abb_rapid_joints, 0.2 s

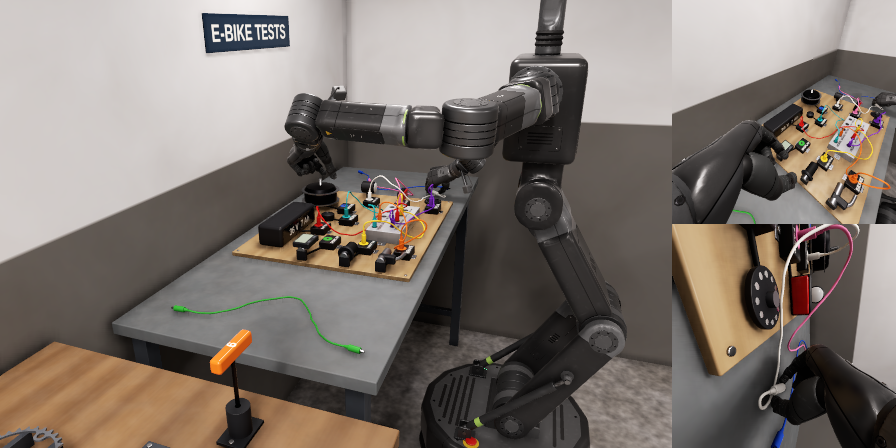R joints 31 75 -88 118 -21 -66 63, 332 -424 836, 22 -65 -73, 95 30 2, 11, tips 15 29 124, 15 65 126, 6 43 74, -10 40 66, -21 40 59. L joints 77 76 -75 77 133 -75 -24, 435 397 1114, -29 -50 -82, -86 51 0, 11, tips 15 -29 125, 15 -66 126, 6 -43 74, -10 -40 66, -22 -39 59. Torso joints 390. Base. Camera -9 1461 1421, 35 -87 -35, -93 -36 -2
T_ROB_R: MoveAbsJ [30.7,74.8,-87.6,118.4,-20.6,-65.6,62.9], vmax, fine, tool0;
T_ROB_R: g_MoveTo 10.6;
T_ROB_R: Set_thumb [15.3,28.7,124.4];
T_ROB_R: Set_index [15.3,65.1,125.6];
T_ROB_R: Set_middle [6.5,43.3,74.3];
T_ROB_R: Set_ring [-9.9,39.9,66.0];
T_ROB_R: Set_little [-21.4,39.5,59.2];
T_ROB_L: MoveAbsJ [77.3,76.3,-74.5,76.9,132.8,-74.9,-23.7], vmax, fine, tool0;
T_ROB_L: g_MoveTo 10.8;
T_ROB_L: Set_thumb [15.2,-28.7,124.6];
T_ROB_L: Set_index [15.3,-65.8,125.6];
T_ROB_L: Set_middle [6.5,-43.3,73.9];
T_ROB_L: Set_ring [-9.7,-40.0,66.1];
T_ROB_L: Set_little [-21.5,-38.8,59.5];
Set_torso [389.5];
Set_base [0.0,0.0,0.0];

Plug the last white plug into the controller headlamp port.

T_ROB_R: MoveAbsJ [30.6,74.7,-87.6,118.2,-20.7,-65.6,63.0], vmax, fine, tool0;
T_ROB_R: g_MoveTo 10.0;
T_ROB_R: Set_thumb [15.6,28.3,124.4];
T_ROB_R: Set_index [14.8,65.5,125.6];
T_ROB_R: Set_middle [6.5,43.4,74.5];
T_ROB_R: Set_ring [-10.0,39.9,65.9];
T_ROB_R: Set_little [-20.9,39.1,59.5];
T_ROB_L: g_MoveTo 10.9;
T_ROB_L: Set_thumb [15.1,-27.9,124.6];
T_ROB_L: Set_index [15.3,-65.4,125.5];
T_ROB_L: Set_middle [6.4,-43.2,74.0];
T_ROB_L: Set_ring [-9.7,-40.0,66.2];
T_ROB_L: Set_little [-21.3,-38.8,59.5];
Set_base [-0.1,0.0,0.0];
